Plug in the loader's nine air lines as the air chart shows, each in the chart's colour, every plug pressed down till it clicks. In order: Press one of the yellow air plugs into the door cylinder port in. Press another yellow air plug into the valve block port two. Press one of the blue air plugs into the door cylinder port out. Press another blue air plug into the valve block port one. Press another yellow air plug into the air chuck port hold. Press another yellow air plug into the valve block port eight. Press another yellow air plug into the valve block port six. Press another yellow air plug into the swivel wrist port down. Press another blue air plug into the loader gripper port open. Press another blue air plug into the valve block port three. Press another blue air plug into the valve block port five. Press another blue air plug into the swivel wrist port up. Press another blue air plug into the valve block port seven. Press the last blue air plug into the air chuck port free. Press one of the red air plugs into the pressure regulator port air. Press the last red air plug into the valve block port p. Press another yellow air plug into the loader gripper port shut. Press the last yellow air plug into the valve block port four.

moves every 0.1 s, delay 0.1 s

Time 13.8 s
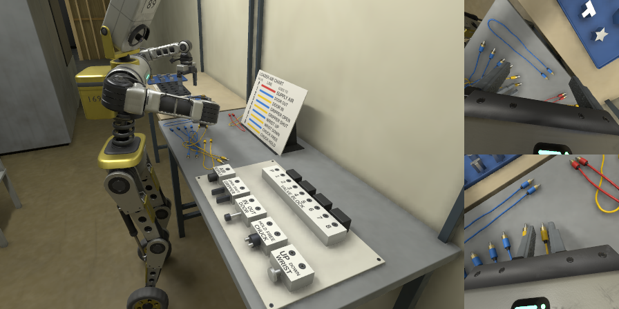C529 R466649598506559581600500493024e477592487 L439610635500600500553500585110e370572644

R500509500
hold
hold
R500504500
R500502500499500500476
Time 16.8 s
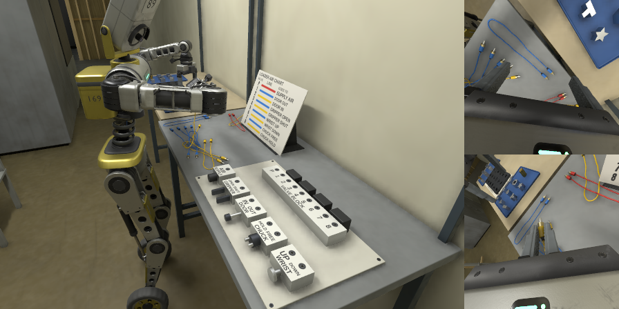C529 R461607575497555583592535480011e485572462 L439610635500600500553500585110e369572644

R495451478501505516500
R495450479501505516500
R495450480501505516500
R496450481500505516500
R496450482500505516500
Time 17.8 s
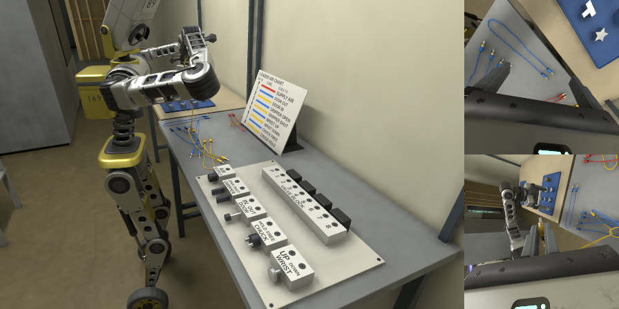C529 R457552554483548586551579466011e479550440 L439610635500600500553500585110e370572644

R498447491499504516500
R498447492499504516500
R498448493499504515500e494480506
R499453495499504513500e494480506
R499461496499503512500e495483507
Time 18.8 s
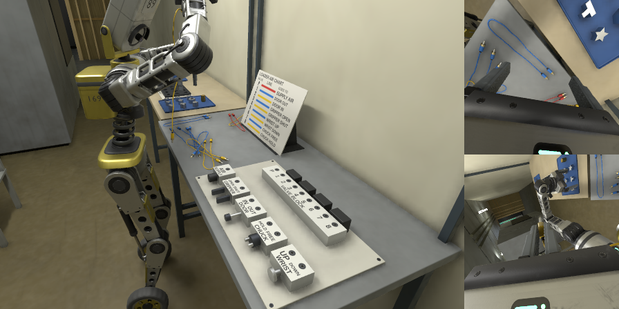C529 R455512548473543586513590459011e474533444 L439610635500600500553500585110e370572644

hold
hold
hold
hold
hold
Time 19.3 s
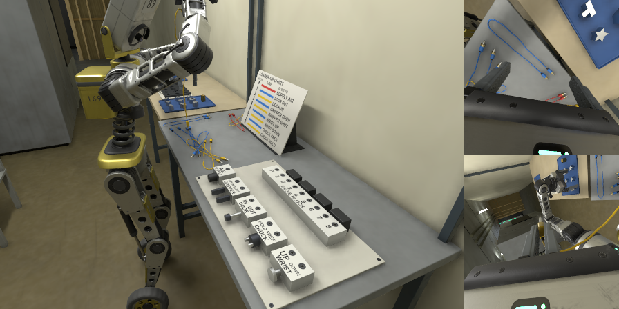C529 R455512548473543586513590459011e474533444 L439610635500600500553500585110e370572644

hold
hold
hold
hold
hold
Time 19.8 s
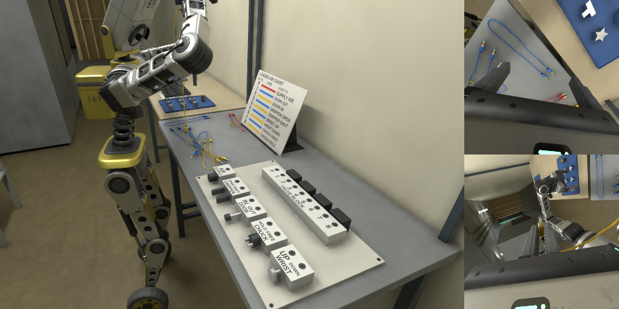C529 R455512548473543586513590459011e474533444 L439610635500600500553500585110e370572644

hold
hold
hold
hold
hold
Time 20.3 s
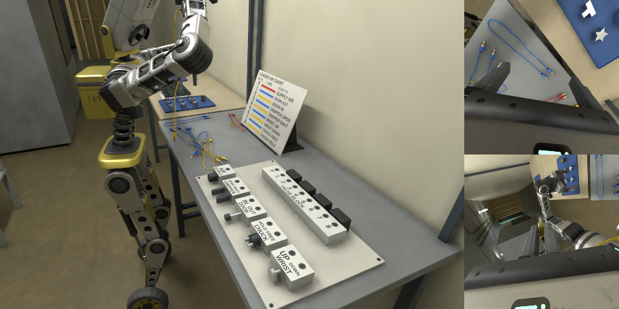C529 R455512548473543586513590459011e474533444 L439610635500600500553500585110e370572644

hold
hold
hold
hold
hold
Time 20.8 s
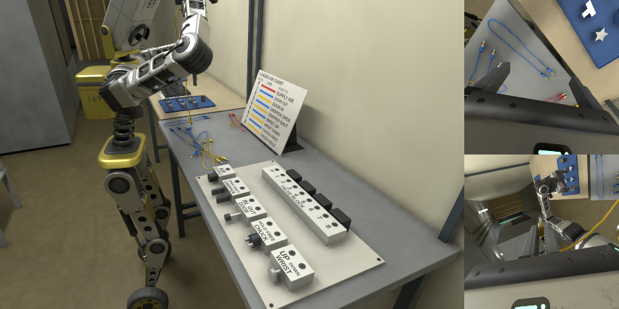C529 R455512548473543586513590459011e474533444 L439610635500600500553500585110e370572644

hold
hold
hold
hold
hold
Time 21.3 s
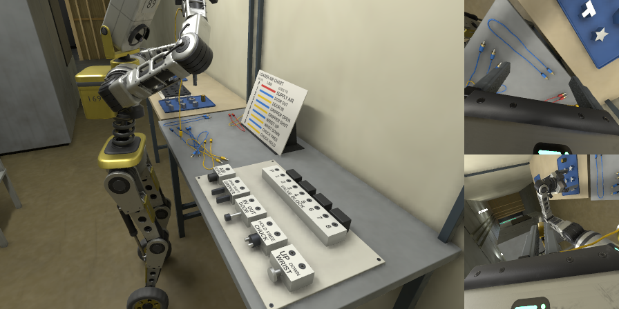C529 R455512548473543586513590459011e474533444 L439610635500600500553500585110e370572644

hold
hold
hold
hold
hold
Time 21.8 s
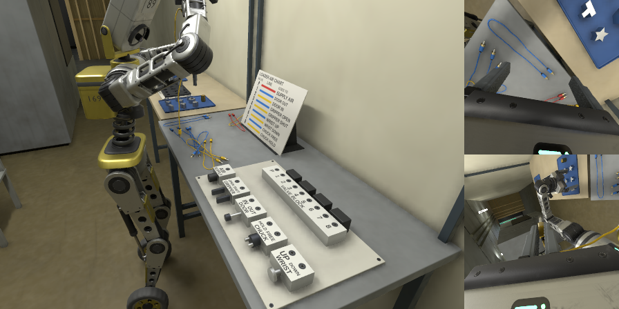C529 R455512548473543586513590459011e474533444 L439610635500600500553500585110e370572644

hold
hold
hold
hold
hold
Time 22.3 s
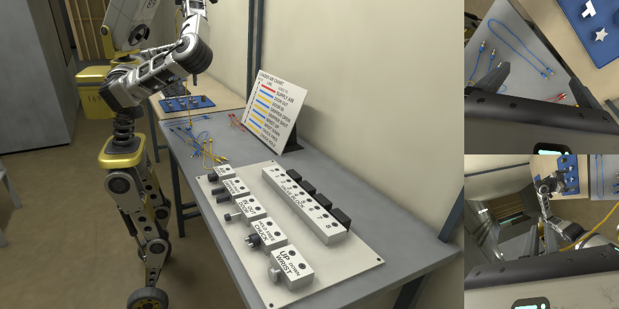C529 R455512548473543586513590459011e474533444 L439610635500600500553500585110e370572644

hold
hold
hold
hold
hold
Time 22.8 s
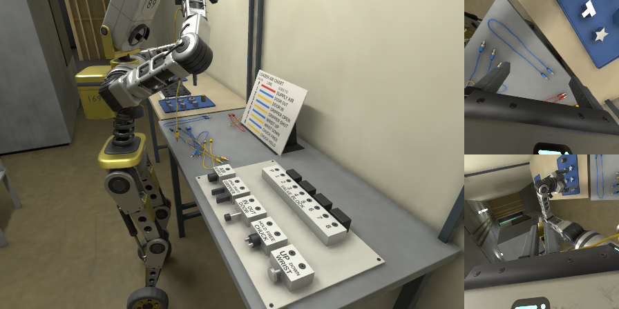C529 R455512548473543586513590459011e474533444 L439610635500600500553500585110e370572644

hold
hold
hold
hold
hold
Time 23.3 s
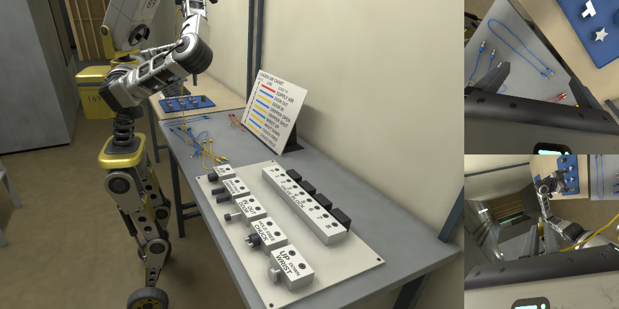C529 R455512548473543586513590459011e474533444 L439610635500600500553500585110e370572644

hold
hold
hold
hold
hold
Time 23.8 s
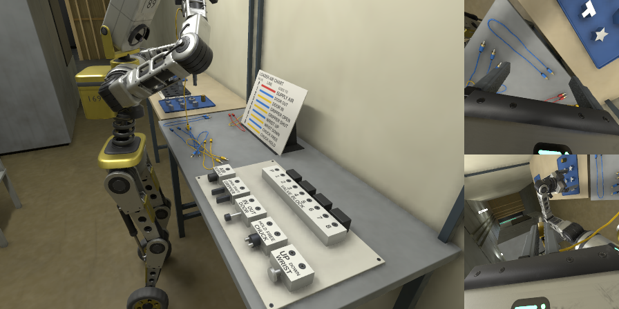C529 R455512548473543586513590459011e474533444 L439610635500600500553500585110e370572644

hold
hold
hold
hold
hold
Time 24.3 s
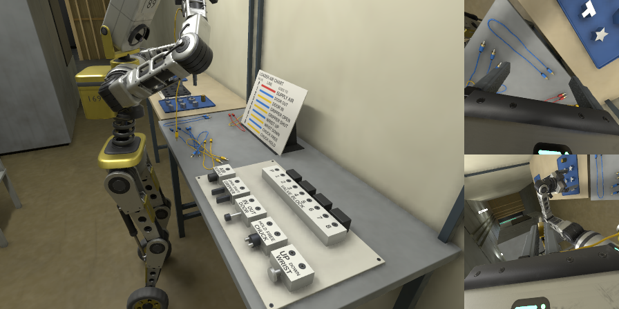C529 R455512548473543586513590459011e474533444 L439610635500600500553500585110e370572644

hold
hold
hold
hold
hold
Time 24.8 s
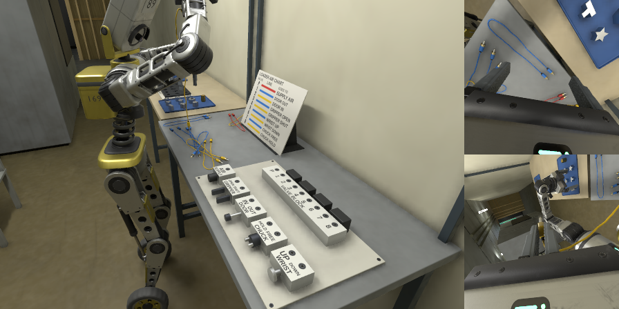C529 R455512548473543586513590459011e474533444 L439610635500600500553500585110e370572644

hold
hold
hold
hold
hold
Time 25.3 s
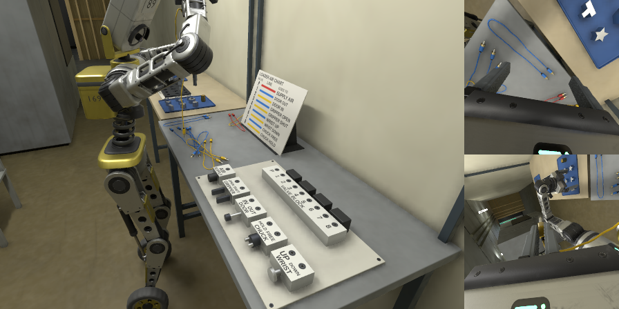C529 R455512548473543586513590459011e474533444 L439610635500600500553500585110e370572644

hold
hold
hold
hold
hold
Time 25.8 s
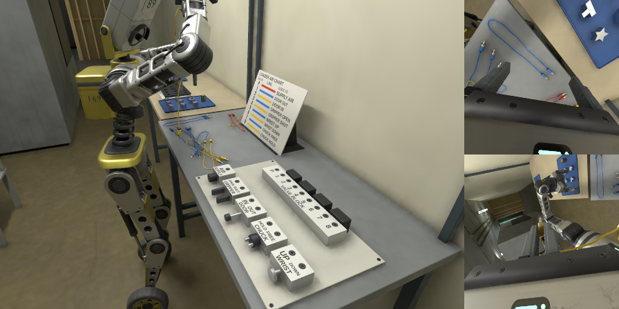C529 R455512548473543586513590459011e474533444 L439610635500600500553500585110e370572644

hold
hold
hold
hold
hold
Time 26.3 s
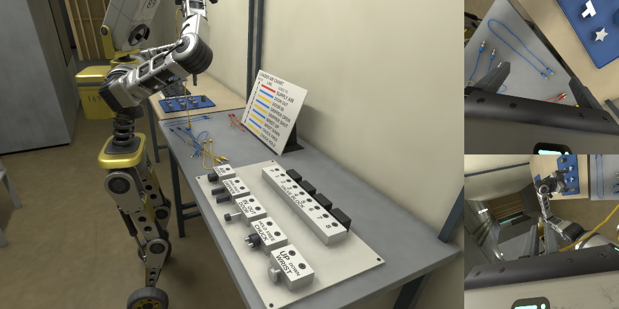C529 R455512548473543586513590459011e474533444 L439610635500600500553500585110e370572644

hold
hold
hold
hold
hold
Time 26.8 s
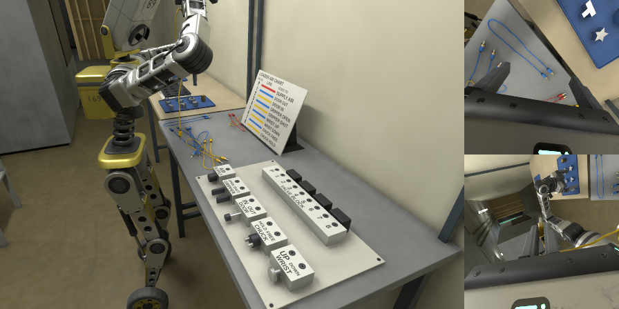C529 R455512548473543586513590459011e474533444 L439610635500600500553500585110e370572644

hold
hold
hold
hold
hold
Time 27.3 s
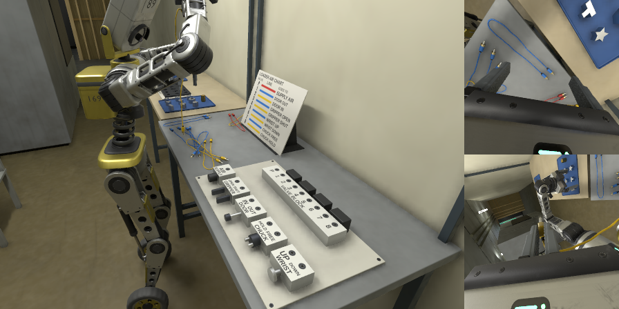C529 R455512548473543586513590459011e474533444 L439610635500600500553500585110e370572644

hold
hold
hold
hold
hold
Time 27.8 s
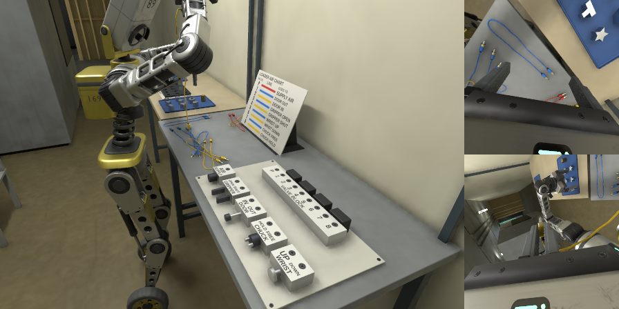C529 R455512548473543586513590459011e474533444 L439610635500600500553500585110e370572644

hold
hold
hold
hold
hold
